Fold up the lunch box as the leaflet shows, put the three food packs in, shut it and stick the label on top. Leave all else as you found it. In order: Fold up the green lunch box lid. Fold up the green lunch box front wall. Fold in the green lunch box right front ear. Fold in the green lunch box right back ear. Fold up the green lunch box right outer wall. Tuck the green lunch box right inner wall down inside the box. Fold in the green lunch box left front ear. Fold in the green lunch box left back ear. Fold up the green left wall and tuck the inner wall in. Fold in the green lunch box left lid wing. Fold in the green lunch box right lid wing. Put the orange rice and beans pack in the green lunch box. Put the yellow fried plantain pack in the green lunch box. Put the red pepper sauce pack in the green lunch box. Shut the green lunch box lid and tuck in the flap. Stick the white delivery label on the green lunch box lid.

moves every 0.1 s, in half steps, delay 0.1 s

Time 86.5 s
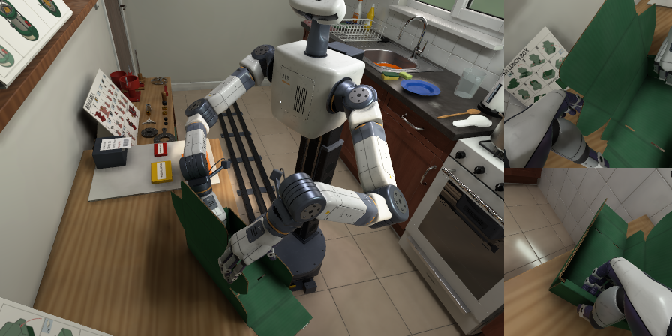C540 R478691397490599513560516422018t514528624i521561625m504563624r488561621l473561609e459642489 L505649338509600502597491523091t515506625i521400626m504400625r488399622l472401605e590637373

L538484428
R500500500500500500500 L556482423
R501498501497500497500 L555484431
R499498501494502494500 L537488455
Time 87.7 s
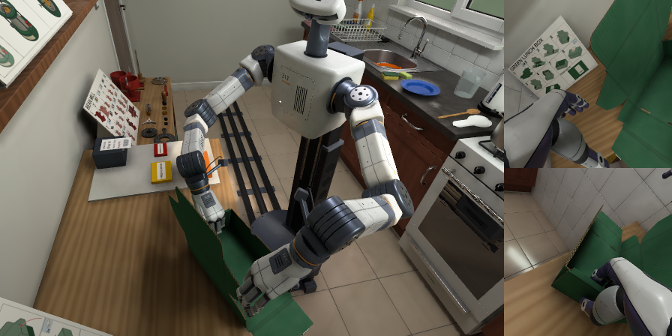C540 R478690397495600505561507421004t515539621i520558625m504559624r488560620l472559610e458645493 L516645320509600502597491523091t515506625i521400626m504400625r488399622l472401605e590630370

Rl500497499
Rt503528487
hold
hold
hold
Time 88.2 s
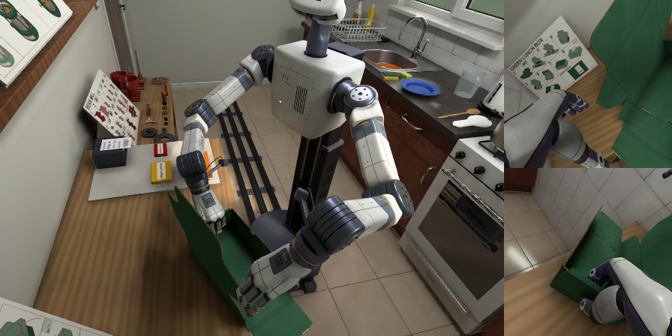C540 R478690397495600505561507421004t517538622i524556625m505557624r488558620l473557609e458645493 L516645320509600502597491523091t515506625i521400626m504400625r488399622l472401605e590630370

hold
R503498503t501528486l501499500 L500498500
hold
L501498501
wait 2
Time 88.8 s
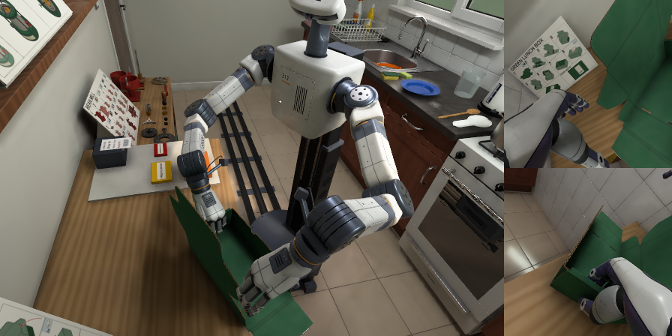C540 R479690397495600505561507421004t517538622i524557625m505557624r488558620l473557609e458645493 L516644320509600502597491523091t515506625i521400626m504400625r488399622l472401605e590630370

hold
R480500526500498500500
R461498551500496500500t501527486i495481491m500492496l501498499e466500548
R448500567501496499500
R448498567501494499500
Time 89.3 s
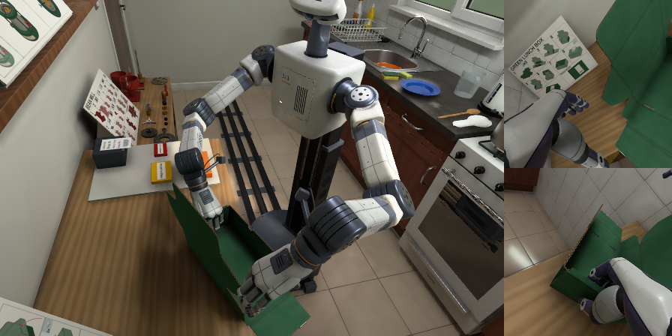C540 R475690402495600505562507422004t516538622i524556625m505557624r488558620l473557609e455645498 L516645320509600502597491523091t515506625i521400626m504400625r488399622l472401605e590630370

R451500564t501527487l501499500
R449500562500496500500
R452500562500496500500
R449500565500494500500
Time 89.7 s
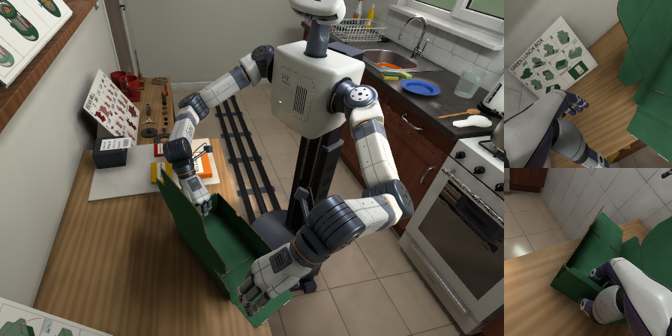C540 R465690415495600505564507424004t516538622i523557625m505557624r488558620l474557609e448646510 L516644320509600502597491523091t515506625i521400626m504400625r488399622l472401605e590630370

R449500565
R451500564500496500500
R456502555500496500500e485490550
R463506548501496501500
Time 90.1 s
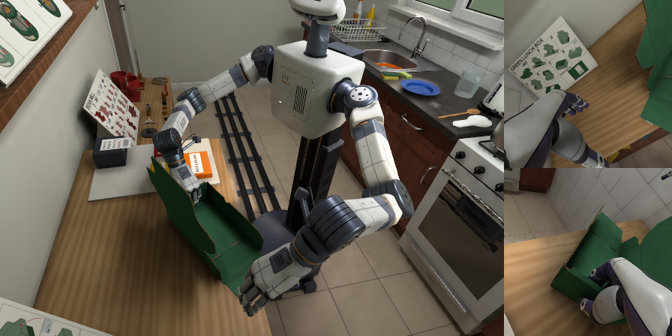C540 R453690430495600504567507426004t516538622i523557625m505557624r488558620l474557609e444645525 L516644320509600502597491523091t515506625i521400626m504400625r488399622l472401605e590630370

R470510538
R477512528501498499500t500526487i497480491r501498500l501499499
R487508516
R494504506
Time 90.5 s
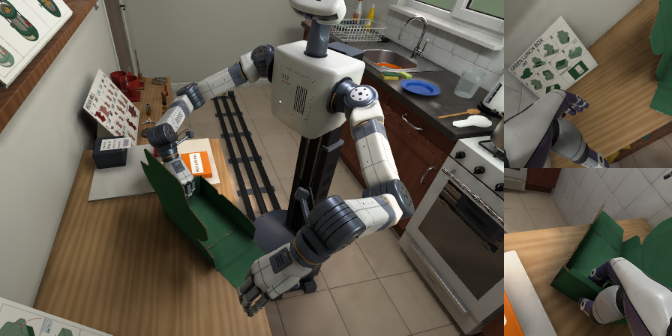C540 R448692437495600505568507427004t514538622i518557624m504557624r488558620l474557609e443645530 L516644320509600502597491523091t515506625i521400626m504400625r488399622l472401605e590630370

Ri503482492l500501500
hold
Rt504526488l498501500
Rt511487501i499507500m500507499r501507499l500509501
Rt510469503m501507499r502509501l500513502
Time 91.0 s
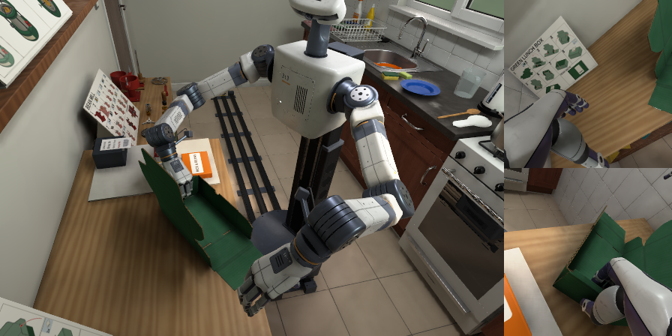C540 R447692437495600505568507427004t513538622i516557624m504557624r488558620l474557609e443645531 L516644320509600502597491523091t515506625i521400626m504400625r488399622l472401605e590630370

Rt509464503i498515503m501510501r502515504l500513501
Rt509468501i498515502m501513503r501515503l501514500
Rt511482499i501515502m500514504r499515502l502514499
Rt512487498i503516501m500514502r498515501l502514498
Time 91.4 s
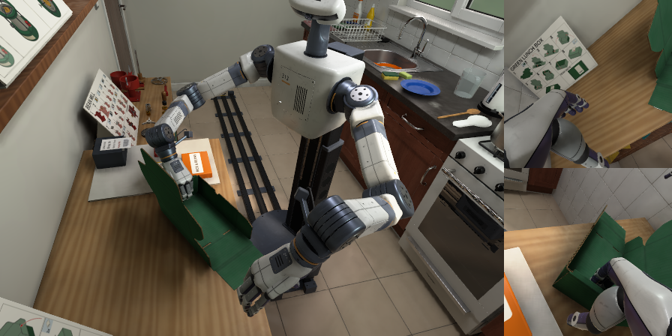C540 R447692438495600505568507427049t523505625i515568626m505569625r490572623l473572610e443645531 L516644320509600502597491523091t515506625i521400626m504400625r488399622l472401605e590630370

Rt512489497i504516501m500514502r498515500l500513497
Rt512490496i503516500m500513500r499514499l499513497
Rt514494495i503516498m500512499r499512498l498510497
Rt515497495i502512498m500511498r499510498l499507498
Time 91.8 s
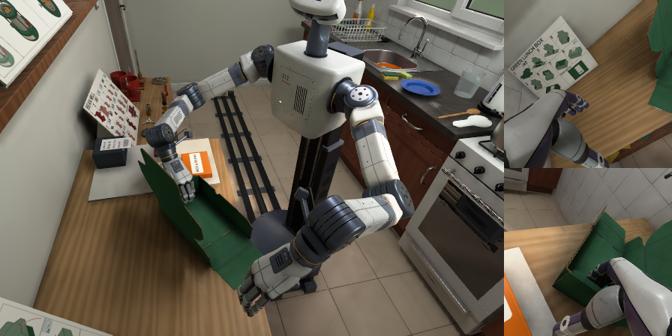C540 R447692437495600505568507427083t539489622i519588627m504587627r488590624l474590608e443645530 L516644320509600502597491523091t515506625i521400626m504400625r488399622l472401605e590630370

Rt515499495m500510498l499506498
Rt513500495l499504499
Rt514501495l499504499
R500500500499500499500t514502494m500501500l499504498 L500502506
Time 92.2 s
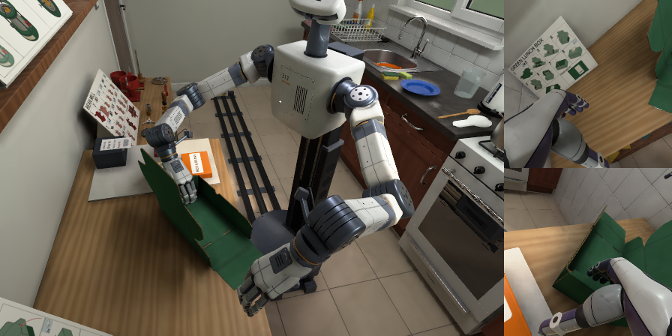C540 R447692437495600505568507427096t557486616i521600625m504599625r487600622l473599605e443645530 L516644320509600502597491523091t515506625i521400626m504400625r488399622l472401605e590630370

R500502494490500490500t513502494l499505497 L509512540499496507500
R501506487479500482500t513502493 L519522578497494511500
R503506486473500476500t512502493l500502499 L529530602497494514500e612540527
R503506486472502475500t511502493l500499501 L527530606496494516500
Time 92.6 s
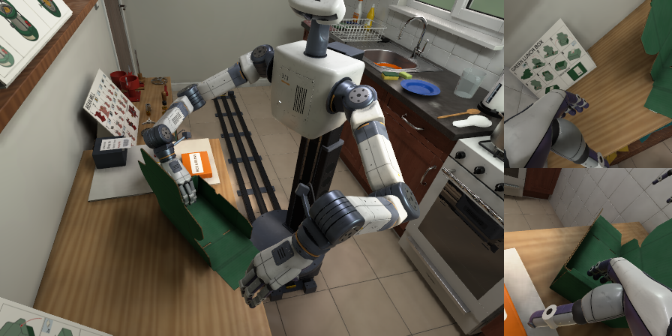C540 R448693436502600498569498427096t573489609i521600625m504600625r487600622l472604602e444647532 L517647327505600500597495525091t515506625i521400626m504400625r488399622l472401605e598635372

R501508484472502475500t511503493l500499501 L523534605497496517500
R501514484473502476500t512504491l501500500 L516538603497500517500
R500526489483500483500t512504490l500501499 L505546600499506518500
R500536494491500492500t512505489 L495552596496512521500
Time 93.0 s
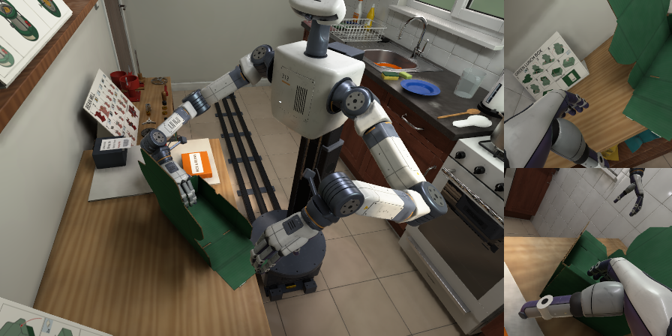C540 R449694432519596479565471430093t588492599i521600625m504600625r487600622l472604603e448654533 L521654348493600497596507528091t515506625i521400626m504400625r488399622l472401605e620639379

R500528497t511505489 L483560588496520524500
Rt509505490 L478562579496524524500
Rt508504490 L482542550499516516500
R500500500500500500500t508504489
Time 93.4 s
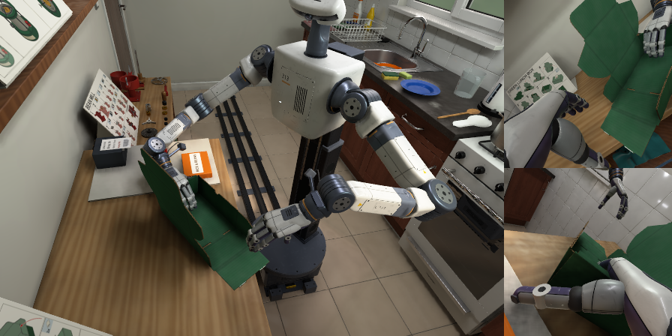C540 R449699431523594475564466431087t602498586i521600625m504600625r487600622l472601604e450658532 L518665366477597496596523515091t515506625i521400626m504400625r488399622l472401605e630644387

Rt507504491
Rt506504491
Rt506505489
R501506501t507506487
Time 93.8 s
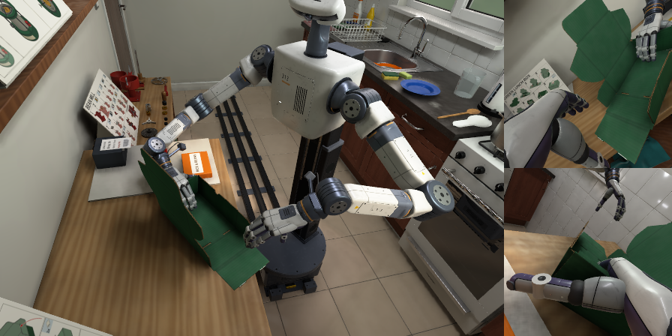C540 R449699431523594475564466431082t611503574i521600625m504600625r487600622l472603603e450658532 L517667369475597496596526513091t515506625i521400626m504400625r488399622l472401605e631645388

R501514504t506506488
R503520506t505506488
R503526506501502499500t505507487
R504530507501502499500t504507486
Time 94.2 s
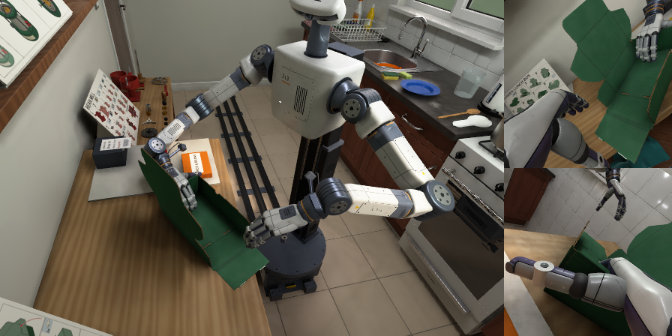C540 R449700431522594474564466431074t619511557i521600625m504600625r487600622l471604602e451658533 L517667369475597496596526513091t515506625i521400626m504400625r488399622l472401605e631645388

Rt503506487
Rt502505491
hold
R501526504
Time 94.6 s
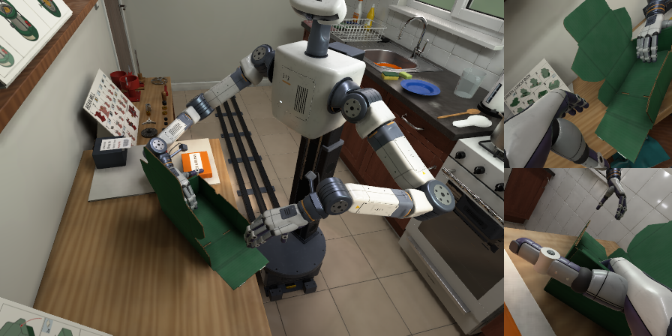C540 R450700431521594474564466431067t623518543i521600625m504600625r487600622l471604602e451658533 L517667369475597496596526513091t515506625i521400626m504400625r488399622l472401605e631645388

hold
hold
R500482506506500500500t494490522i500495500m500495500r500495500l501497502e489484509
R500438508508500503500t475478549l501498502e473464516
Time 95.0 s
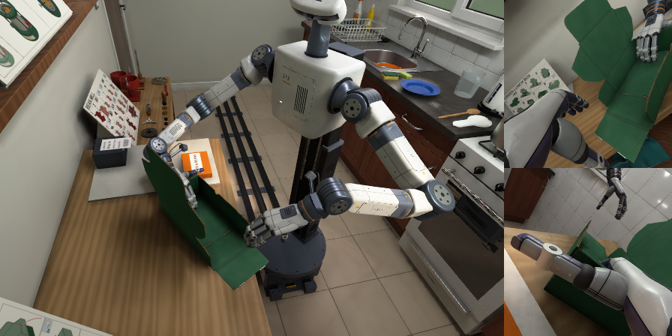C540 R450700432521594474564467430066t623519541i521600625m504600625r487600622l471604602e451658533 L517667369475597496596526513091t515506625i521400626m504400625r488399622l472401605e631645388

R499398507509502506500t448473566i500495500m500495500r500495500
R499392513510506507500t421480560i500495500m500495500r500495500l501499501
R494412523511518506500t413494538i500495500m500495500r500495500l501498501
R486440531511528506500i500495500m500495500r500495500l501498501
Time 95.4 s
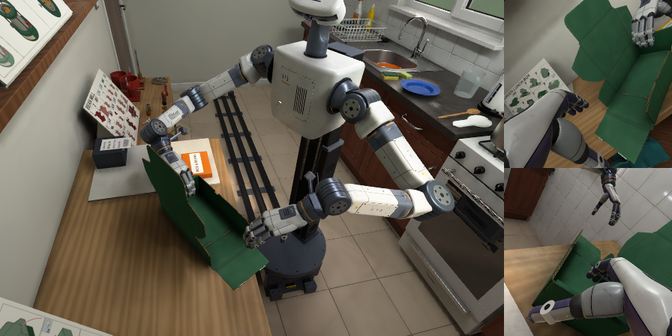C540 R449680435514597481561477424088t546489621i521591625m504592625r487592622l471600605e444648538 L517667369475597496596526513091t515506625i521400626m504400625r488399622l472401605e631645388

R483468537511534506500t469503504i500495500m500495500r500495500l501500500
R483482537510536504500t492504500i500495500m500495500r500495500
R485490538510536504500t499504500i500495500m500495500r500495500l501496502
R483490537510536504500i500495500m500495500r500495500l500489504
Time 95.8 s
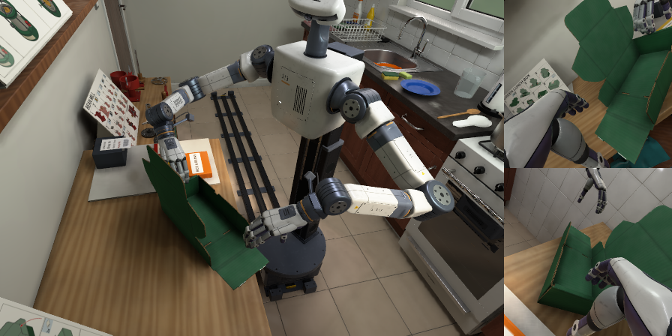C540 R445675443507599486541485410076t515495625i521585625m504586625r488586622l472599605e442643549 L517667369475597496596525513091t515506625i521400626m504400625r488399622l472401605e631645388

R483490537510536504500t500504500i500495500m500495500r500495500l500501500
R485492533510534504500t499504500i500495500m500495500r500495500l500498501
R490496521506522503500t499504500i500495500m500495500r500495500l500491501
R497498508t500504500i500495500m500495500r500495500l500495502
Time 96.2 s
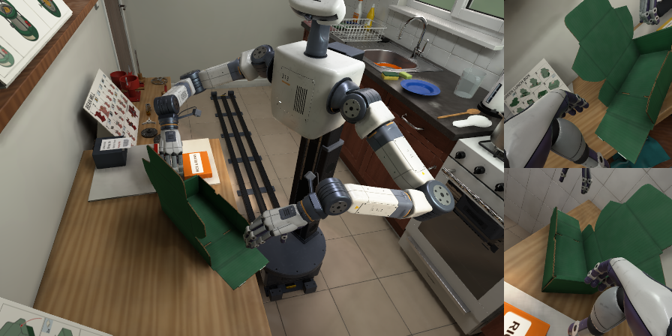C540 R442673449502600491521491403066t515499625i521580625m504581625r488581622l472595607e442640556 L517667369475597496596525513091t515506625i521400626m504400625r488399622l472401605e631645388

Rt500504500i500495500m500495500r500495500l500497501
Rt500504500i500495500m500495500r500495500l500494500
Rt500504500i500495500m500495500r500495500l501493500
Rt500504500i500495500m500495500r500495500
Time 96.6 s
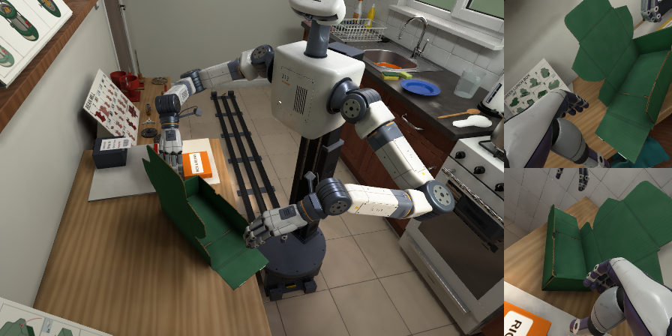C540 R442673449501600491520491402054t515504625i521573625m505574625r488574622l472583609e442640557 L517667369475597496596525513091t515506625i521400626m504400625r488399622l472401605e631645388

R500502500t500504500i500495500m499495500r500495500l500495500e500490500 L500502500e500502506
Rt500504500i500495500m499495500r500495500l500494500e501484501 Le500496508
Rt500505500i500495500m500495500r500495500l500494500e504480501 L500502500e501488510
Rt500505500i500495500m500495500r500495500l500495500e504480501 Le503480511
